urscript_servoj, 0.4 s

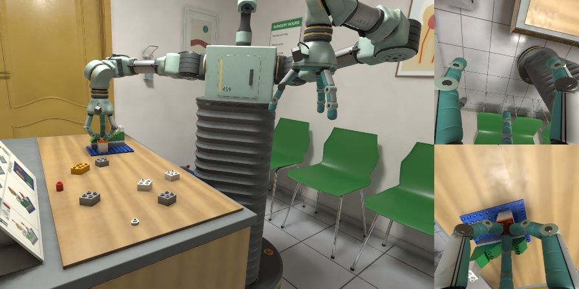R joints 104 97 -114 124 -128 100 -96, 287 -485 71, 0 0 -100, 3 -100 0, 14, tips 0 -15 136, 13 7 135, -13 7 136. L joints 104 44 -87 102 -121 124 -74, 481 226 250, 0 0 -100, 0 -100 0, 142, tips 0 82 147, 71 -41 147, -71 -41 147. Torso joints 338. Base. Camera 1124 149 298, -95 -20 -23, -22 97 6
servoj([1.8166, 1.6963, -1.9811, 2.1557, -2.2271, 1.7429, -1.6674]) # right
rq_move(230) # right
set_thumb([0.000, -0.015, 0.136]) # right
set_index([0.013, 0.007, 0.135]) # right
set_middle([-0.013, 0.007, 0.136]) # right
servoj([1.8195, 0.7658, -1.5261, 1.7858, -2.1038, 2.1659, -1.2832]) # left
rq_move(0) # left
set_thumb([0.000, 0.082, 0.147]) # left
set_index([0.071, -0.041, 0.147]) # left
set_middle([-0.071, -0.041, 0.147]) # left
set_torso([0.338])
set_base([0.000, 0.000, 0.0000])

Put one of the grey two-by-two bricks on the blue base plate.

servoj([1.8210, 1.6980, -1.9670, 2.1595, -2.2282, 1.7646, -1.6767]) # right
rq_move(237) # right
set_thumb([0.000, -0.013, 0.132]) # right
set_index([0.012, 0.007, 0.132]) # right
set_middle([-0.011, 0.006, 0.133]) # right
set_base([0.000, 0.000, -0.0003])
